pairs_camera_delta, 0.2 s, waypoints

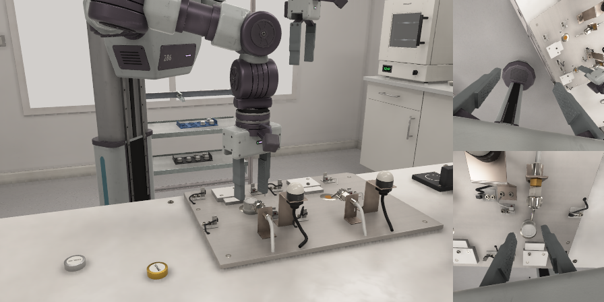R 49 86 764, 0 96 29, -83 17 -54, 47. L 182 -225 933, 0 95 30, -47 26 -84, 104. Camera 344, 0 -96 -29

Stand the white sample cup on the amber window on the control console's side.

R: position x=+0 y=+11 z=+5 rotation rx=+0.1 ry=+0.0 rz=+0.0 | L: position x=-1 y=+0 z=+0 rotation rx=-0.1 ry=+0.0 rz=+0.0
